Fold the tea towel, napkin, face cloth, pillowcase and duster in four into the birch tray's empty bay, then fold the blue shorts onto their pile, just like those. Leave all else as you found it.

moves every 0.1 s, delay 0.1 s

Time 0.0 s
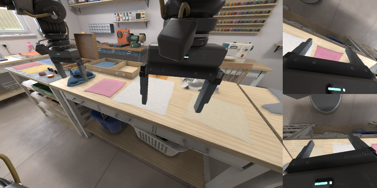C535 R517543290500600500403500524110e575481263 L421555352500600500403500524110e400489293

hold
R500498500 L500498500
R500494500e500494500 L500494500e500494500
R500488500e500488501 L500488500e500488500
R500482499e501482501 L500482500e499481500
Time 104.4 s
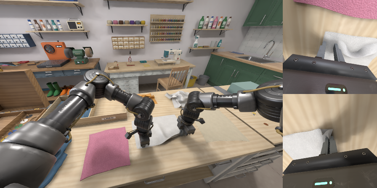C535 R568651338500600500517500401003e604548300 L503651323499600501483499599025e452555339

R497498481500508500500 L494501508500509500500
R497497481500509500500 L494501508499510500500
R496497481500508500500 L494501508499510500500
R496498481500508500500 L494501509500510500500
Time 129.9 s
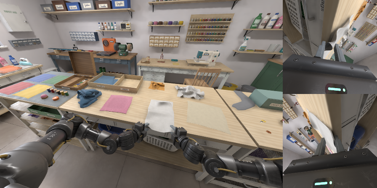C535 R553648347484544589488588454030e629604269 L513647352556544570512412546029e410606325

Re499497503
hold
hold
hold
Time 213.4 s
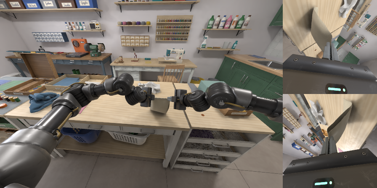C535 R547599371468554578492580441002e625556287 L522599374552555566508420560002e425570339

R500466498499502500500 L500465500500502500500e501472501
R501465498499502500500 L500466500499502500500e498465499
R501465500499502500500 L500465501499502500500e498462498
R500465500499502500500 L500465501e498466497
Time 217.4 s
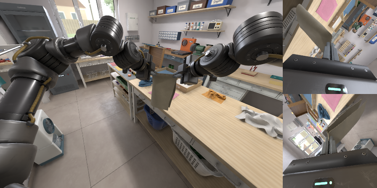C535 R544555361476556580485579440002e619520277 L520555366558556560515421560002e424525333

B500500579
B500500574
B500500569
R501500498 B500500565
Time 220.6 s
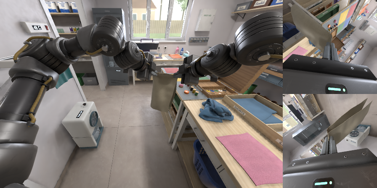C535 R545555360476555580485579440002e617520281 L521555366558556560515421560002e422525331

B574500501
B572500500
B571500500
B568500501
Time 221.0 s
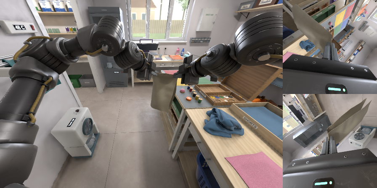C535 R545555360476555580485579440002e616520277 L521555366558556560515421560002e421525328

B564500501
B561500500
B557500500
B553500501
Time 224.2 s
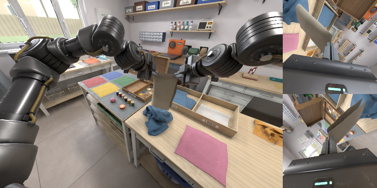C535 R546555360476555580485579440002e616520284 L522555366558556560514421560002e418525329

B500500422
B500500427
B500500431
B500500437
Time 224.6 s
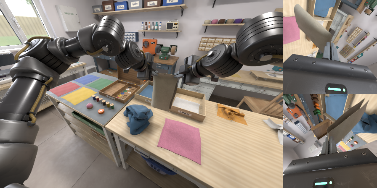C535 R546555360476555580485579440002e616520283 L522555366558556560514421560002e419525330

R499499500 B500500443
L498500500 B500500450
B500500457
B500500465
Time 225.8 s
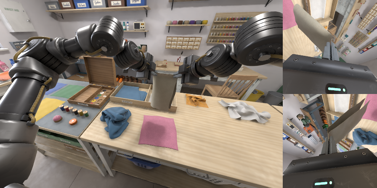C535 R545555360476555580485579440002e618520281 L521555366558556560514421560002e421525331

hold
hold
hold
B501500500
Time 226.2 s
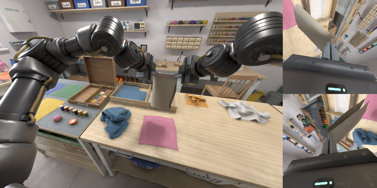C535 R545555360476555580485579440002e617520281 L521555366558556560514421560002e421525332

B510500500
B525500499
B540500498
B548500498
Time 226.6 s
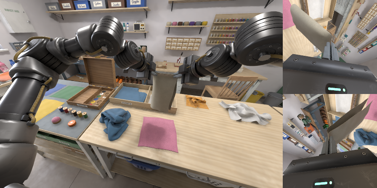C534 R545554361476555580485580441002e617520281 L521554366558555560514421559002e421525332

B548500498
B540500499
B525500499
hold
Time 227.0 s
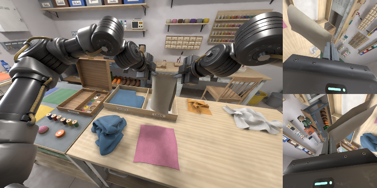C535 R545556360476556579485578440002e616520277 L521556366558556559515422560002e420525328

hold
hold
hold
hold
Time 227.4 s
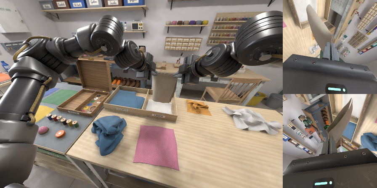C534 R545554360476555580485580441002e618520283 L521554366558555560514421559002e422525334

hold
hold
hold
hold
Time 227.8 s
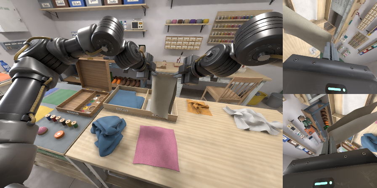C535 R545555360476556579485579440002e617520280 L521555366558556559514421560002e421525331

hold
hold
hold
hold
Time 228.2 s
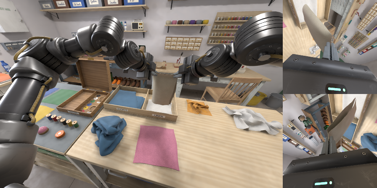C535 R545555360476556580485579440002e617520281 L521555366558556560514421560002e421525331

hold
hold
hold
hold
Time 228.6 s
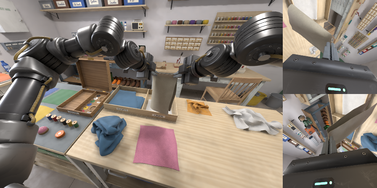C535 R545555360476555580485579441002e617520281 L521555366558556560514421560002e422525332

hold
hold
hold
hold
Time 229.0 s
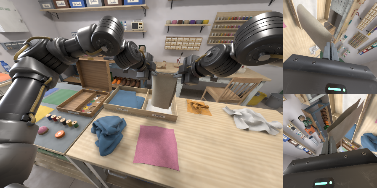C535 R545555360476556580485579440002e617520281 L521555366558556560514421560002e421525331

hold
hold
hold
hold
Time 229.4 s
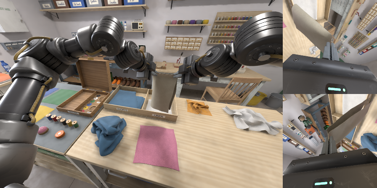C535 R545555360476556580485579440002e617520281 L521555366558556560514421560002e421525331

hold
hold
hold
hold
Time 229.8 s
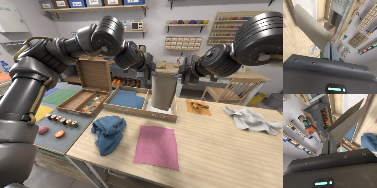C535 R545555360476555580485579440002e617520281 L521555366558556560514421560002e421525332

hold
hold
hold
hold
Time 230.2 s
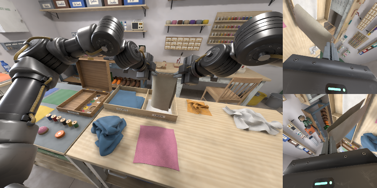C535 R545555360476555580485579440002e617520281 L521555366558556560514421560002e421525332

hold
hold
R501502508495500501500 L501502508495500501500
R503504515490500502500 L502504516489500502500
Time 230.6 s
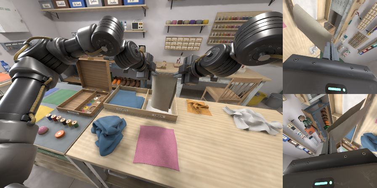C535 R545555360476556579485579440002e617520281 L521555366558556559514421560002e421525332

R504505521486500503500 L503506521486500503500
R504506522486501503500 L503506522486500503500
R504506521486501503500 L503506521487500504500
R504505520486501503500 L503505520487500504500e520492499
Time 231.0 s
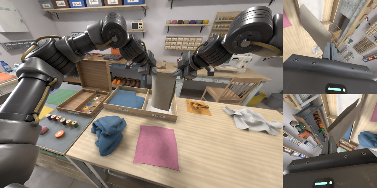C535 R546558369473570566482564425002e611521285 L523557375555570546518436575002e427525332

R504504520487500503500 L503505520487500504500e523487496
R504505519487500503500 L503505520487500503500e525488496
R503510513488500503500 L502509514488500503500
R502514506489501503500 L501514507489500502500
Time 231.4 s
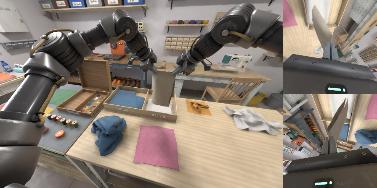C535 R548559376470578554480550416002e604520290 L524559382552578534521450584002e435522332

R500517502490501502500 L500517502490500502500
R500516501491500502500 L499517501491500503500e515502501
R500517501491500502500 L499517500491500503500e516498499
R501517501490500502500 L500517501490499503500e517499498
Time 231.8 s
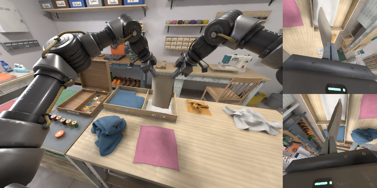C535 R548567378466584542477536410002e597522294 L524567384549585521523464590002e443523332

R501518501490500502500e481501507 L501518501490499502500e519498499
R501517501490500502500e480499506 L500517502490500502500e521500499
R501518501490500502500e478501507 L500517502490500503500e524502498
R501516501491500502500e476503508 L500516501491500503500e527505498
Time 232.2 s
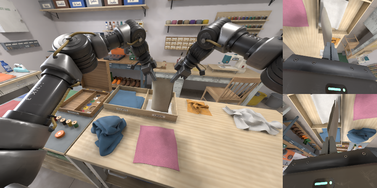C535 R548573378464588531477524406002e591523296 L524573384547588511523476594002e449523331

R501510501494501501500 L500511501
L500505500498500501500
hold
hold
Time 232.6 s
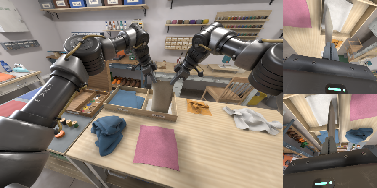C535 R548577378463589525476517405002e584524298 L524577384545589505524483596002e456524330

hold
hold
hold
hold
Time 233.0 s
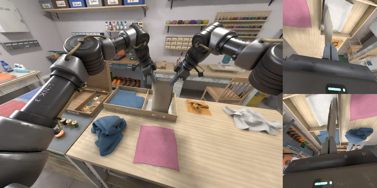C535 R548576378463589526476517405002e585524299 L524577384545589505524483596002e456524331

L499499500
R500500499
hold
hold
hold
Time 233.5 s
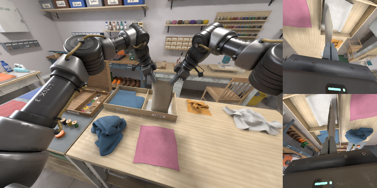C535 R548577378463589526476517405002e585524299 L524577385545589505524483596002e456524331

hold
hold
hold
R500504499 L500504499
R500508499 L499508499
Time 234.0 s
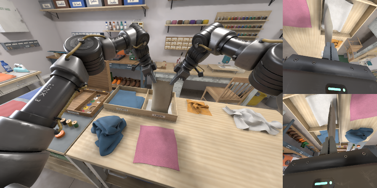C535 R548577378463589526476517405002e585524299 L524577384545589505524483596002e456524331

R500510499 L499511499
R500510499 L499510500
R500510499 L500510499
R501510499 L500510500
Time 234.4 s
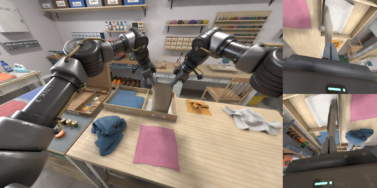C535 R548581378463589526476517405002e587526299 L524581384545589505524483596002e454526332

R502510504502500499500 L501510504502500499500
R503510510504500499500 L502509510504500499500
R503509514506500499500 L502509514505500499500
R504509514506500499500 L503509515506500499500
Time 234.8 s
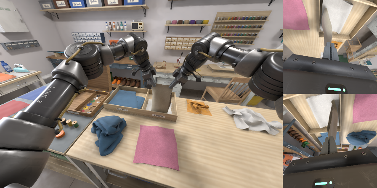C535 R549585381463589529476521405002e589529300 L525584387546589508524479595002e452529333

R504509514506500498500 L503509514506500499500
R504509514506500498500 L503509514506500499500
R503510514506500498500 L502510514506500499500
R503512513506500498500 L503512514507500498500
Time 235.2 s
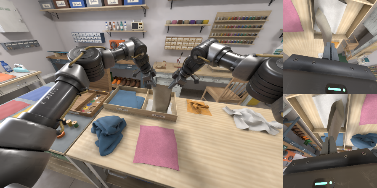C535 R550588386465587536477529407002e590532301 L526588392547587515524472593002e452532335

R504513513506500498500 L503513513507500498500
R504513513507500499500 L503514513507499499500
R504513514507500499500 L503513513507499499500
R504512513507500498500 L503513513506500498500
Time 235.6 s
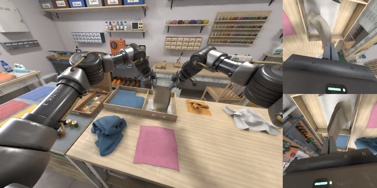C535 R552594392467584543477537410002e592536301 L528594398549584523522463590002e451537336

R503513513507500498500 L502512513506500498500
R503512513507500498500 L502512514507500499500
R503513513506500498500 L503513514507500499500
R504513513506500498500 L503513513507500499500
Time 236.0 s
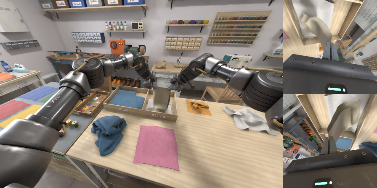C535 R553599397469581550479546414002e593541302 L529599403551581530522455586002e450541337

R503514512506501499500 L503514512506500498500
R503514511506501499500 L502514511506500498500
R503513511506500499500 L502514511505500499500
R503514511505500498500 L502513510505500499500
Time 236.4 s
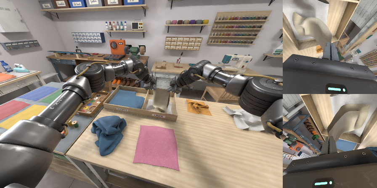C535 R554604402471577557479553418002e594546303 L530604408553577536521447582002e449547339

R503514510505500499500 L502513510505499499500
R503514510505500499500 L502514511505499499500
R503513510505500499500 L502514511505500499500
R503512510505500498500 L502513510505500499500
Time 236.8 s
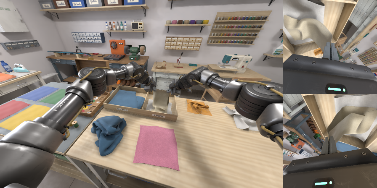C535 R555610406471574561480558421002e594552304 L531610412554574541520442579002e450552339

R502508506 L501508506
R500503502 L500503502502500500500
hold
R500499499
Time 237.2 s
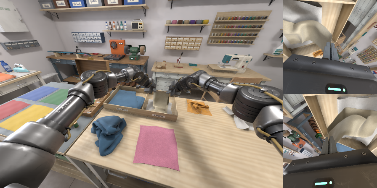C535 R556613408472572564481561423002e593555304 L532613414554572544519439577002e451555339

hold
hold
hold
L499499501
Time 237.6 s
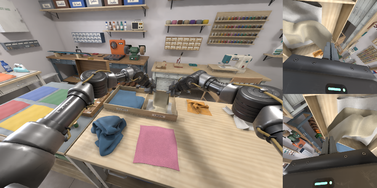C535 R556613408472572564481561423002e593555304 L532613414554572544519439577002e450555339

hold
hold
L500500500
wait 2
R501491501 L500492501
R501483502 L500483502
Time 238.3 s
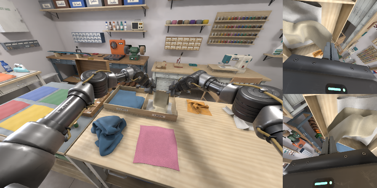C535 R556613408472572564481561423002e593555304 L532613414554572544519439577002e451555339

R501478503 L500477503
R501478502 L500478502
R501478503 L500478503
R501478503 L500479503
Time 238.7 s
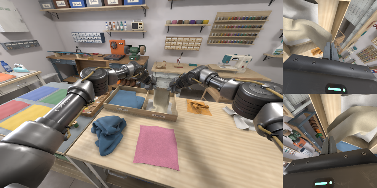C535 R556606409472572564481561423002e592551304 L532605415555572544519439577002e452551339

R501478503 L500479504
R501478503 L500478503
R501478503 L500478503
R501480503501501500500 L500480504
